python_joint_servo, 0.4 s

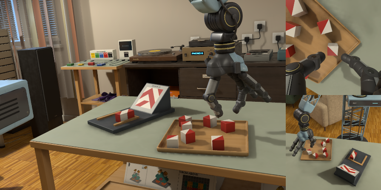R joints 29 50 -12 91 14 39 4, 645 -457 81, 2 -3 -100, 61 -79 3, 38, tips 0 -32 176, 30 124 157, 0 29 178, -30 125 157. Torso joints 527. Camera -309 -526 380, 91 33 -25, 32 -94 -9
arm.servo_j([0.513, 0.864, -0.214, 1.591, 0.241, 0.679, 0.078])
arm.gripper.move(0.038)
arm.move_thumb(0.000, -0.032, 0.176)
arm.move_index(0.030, 0.124, 0.157)
arm.move_middle(0.000, 0.029, 0.178)
arm.move_ring(-0.030, 0.125, 0.157)
torso.move(0.527)

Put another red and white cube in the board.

arm.servo_j([0.512, 0.869, -0.214, 1.592, 0.242, 0.672, 0.079])
arm.gripper.move(0.040)
arm.move_thumb(0.000, -0.033, 0.176)
arm.move_middle(0.000, 0.031, 0.178)
